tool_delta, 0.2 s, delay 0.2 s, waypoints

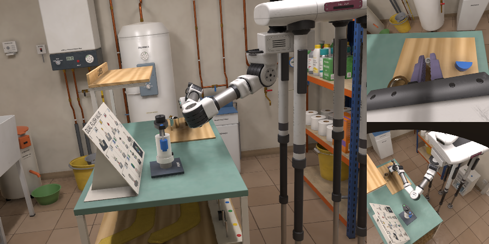R -34 475 1931, -28 56 78, 94 1 33, 11. Base. Camera 572, -3 28 96, 100 10 0

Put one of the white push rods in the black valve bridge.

R514467431501500500497 B500500500
